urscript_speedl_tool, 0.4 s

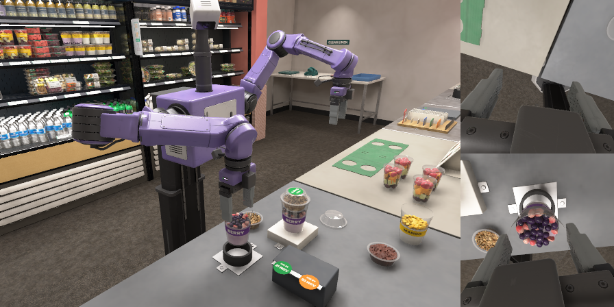R 14 426 696, 0 100 0, -65 0 -76, 79. L 411 297 1135, 0 100 0, -58 0 -82, 94. Base. Camera 589, -1 36 93, 100 1 0

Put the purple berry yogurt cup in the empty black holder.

speedl(in_tool([-0.001, 0.000, 0.006, 0.00, 0.00, 0.00]), a=5) # right
rq_move(49) # right
speedl(in_tool([0.000, 0.000, 0.000, 0.00, 0.00, 0.00]), a=5) # left
rq_move(0) # left
set_base([0.000, 0.000, 0.000])
